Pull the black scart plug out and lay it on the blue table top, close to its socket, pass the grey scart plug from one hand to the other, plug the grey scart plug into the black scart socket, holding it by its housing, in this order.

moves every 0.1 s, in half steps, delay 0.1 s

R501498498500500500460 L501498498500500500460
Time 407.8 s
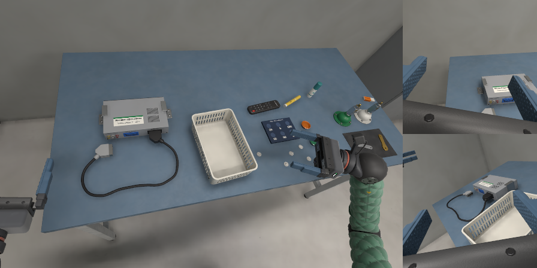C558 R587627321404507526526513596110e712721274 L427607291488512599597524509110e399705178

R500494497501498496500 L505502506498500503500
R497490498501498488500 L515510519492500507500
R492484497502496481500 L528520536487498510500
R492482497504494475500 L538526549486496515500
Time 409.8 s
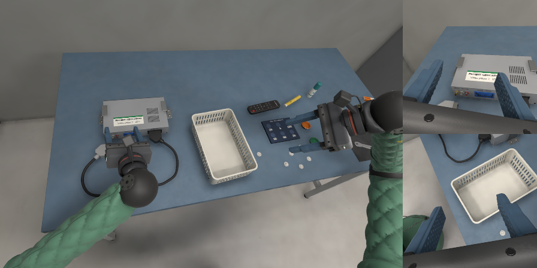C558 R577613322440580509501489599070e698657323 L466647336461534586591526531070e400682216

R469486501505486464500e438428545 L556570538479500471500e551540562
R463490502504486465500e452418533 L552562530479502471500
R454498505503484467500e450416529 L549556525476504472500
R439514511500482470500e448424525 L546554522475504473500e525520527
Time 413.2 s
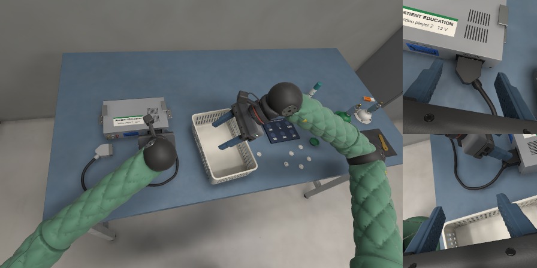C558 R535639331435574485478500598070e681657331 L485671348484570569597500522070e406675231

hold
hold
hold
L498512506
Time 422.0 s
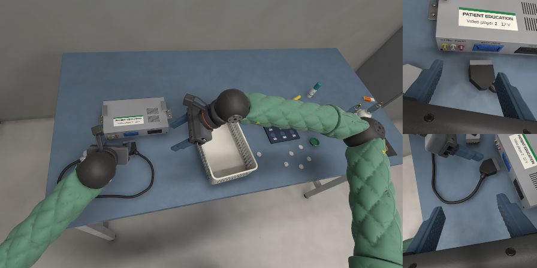C558 R497647332434575493490500600070e657631341 L452673335502571570600500497070e388669193

R428516498502508501500e423502514 L454488478500538500500
R431516498502506501500 L457494477500536500500
R431518498502506501500 L457492477500538500500
R433522499500508500500 L454492478500538500500
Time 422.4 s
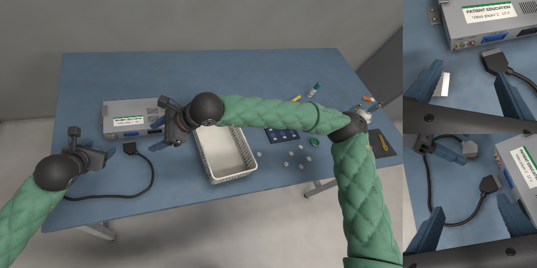C558 R481651331434575497495500600070e642631343 L442672330521571567596500471070e385666181

R433524499499508502500 L454494478500538500500
R434524500500508503500 L457494477500536500500
R434528500502506501500 L454494478500536500500
R434532497500506500500 L453494476500538500500
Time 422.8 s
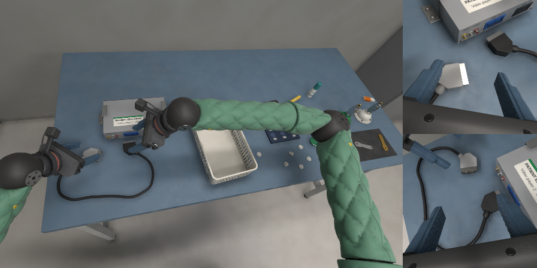C558 R466657332433575500500500600070e628633344 L431671326538571559584500446070e383665174

R436534499500506500500e426514498 L454494475500538500500
R437536500502508501500 L454494475500538500500e503506510
R440534499502508501500 L454492475500536500500e502500517
R441534498502506501500 L454492475500536500500
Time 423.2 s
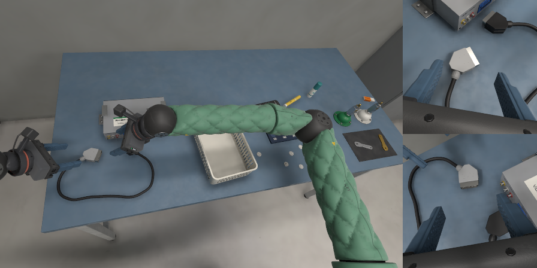C558 R452665332434575504505500600070e614634343 L421670321553571547567500425070e383665173

R441536498500506500500 L457494474500536500500
R446532499500506500500 L460494477500534500500
R453528499502506501500 L463494479500530500500
R463520499 L472494484499524502500
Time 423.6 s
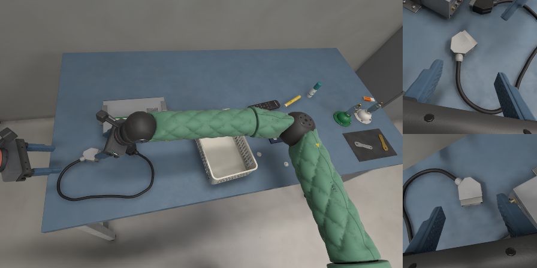C558 R441673332434575506509500600070e605637342 L412670316562570534548500413070e384665175

R476512499499502502500 L481494488499516502500
R488506499499502502500 L492494494500508500500
hold
hold
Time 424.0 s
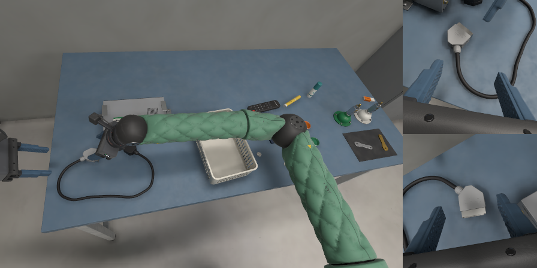C558 R436676331434574507510500599070e599640341 L408670314566570528539500408070e384665178

L501496498
hold
hold
R504496501 L506496499
R507496500 L507496500
